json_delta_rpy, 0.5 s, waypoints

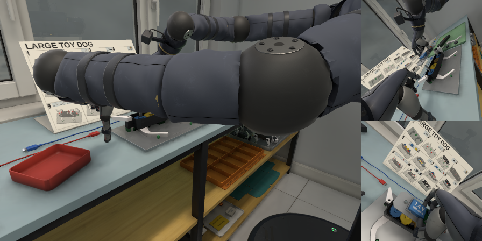R 628 20 841, 0 0 -100, 91 -42 0, 18, tips 17 23 107, 17 68 108, 6 45 63, -10 42 56, -22 42 51. L 645 220 816, 9 -36 -93, -22 90 -37, 71, tips 16 12 123, 16 -104 124, 6 -43 74, -10 -40 66, -21 -39 59. Base. Camera 337 670 1024, 27 -89 -37, -96 -29 2

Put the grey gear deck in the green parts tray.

{"right": {"position": {"x": -98.1, "y": -154.6, "z": -4.1}, "rotation": {"roll": -0.4, "pitch": 0.1, "yaw": -0.5}, "grip": 0.03, "thumb": {"thumb_x": 0.3, "thumb_y": 11.9, "thumb_z": -5.0}, "index": {"index_x": 2.1, "index_y": -12.7, "index_z": -5.2}, "middle": {"middle_x": 0.0, "middle_y": 0.0, "middle_z": -0.1}, "ring": {"ring_x": -0.1, "ring_y": 0.2, "ring_z": -0.1}, "little": {"little_x": 0.7, "little_y": -0.8, "little_z": 0.7}}, "left": {"position": {"x": -0.1, "y": 0.0, "z": 0.1}, "thumb": {"thumb_x": -0.1, "thumb_y": 0.1, "thumb_z": 0.0}, "index": {"index_x": -0.1, "index_y": -1.8, "index_z": -0.2}, "middle": {"middle_x": 0.2, "middle_y": 0.3, "middle_z": 0.1}, "ring": {"ring_x": -0.1, "ring_y": -0.4, "ring_z": -0.5}, "little": {"little_x": 0.3, "little_y": -0.1, "little_z": 0.0}}}
